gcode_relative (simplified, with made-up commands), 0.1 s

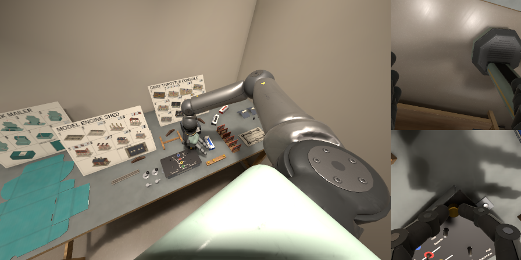R 503 -280 58, 0 -2 -100, -75 -66 1, 9, tips 0 -17 144, 23 93 137, 0 10 146, -23 93 137. L 318 483 384, 0 0 -100, 0 -100 0, 126, tips 0 76 145, 23 -74 147, 0 -74 147, -23 -74 147. Base. Head -34 49. Camera 119 -44 739, 54 -37 -75, -57 -82 0

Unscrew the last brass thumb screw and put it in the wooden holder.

T1 G91 G1 X-0.5 Y0.1 Z0.4 A0.0 B-0.3 C12.5 S0.0
